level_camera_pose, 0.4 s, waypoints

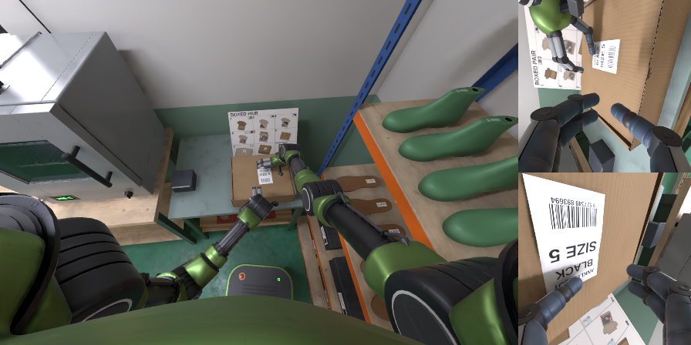R 19 873 572, -76 64 11, -64 -71 -30, 54, tips 0 -36 146, 12 35 146, -12 35 147. L -11 817 382, -8 57 82, 5 82 -57, 14, tips 0 16 146, 12 -15 146, -12 -15 147. Base. Camera 1817, 0 85 52, 100 0 0
R505718393424564511436429470054t500500500i500500500m500500500 L497704345492557582505582443014t500500500i500500500m500500500 B500500500

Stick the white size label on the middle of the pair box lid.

R506715393426566512434431470060t500494500i500501500 L497704346492557582505582443014
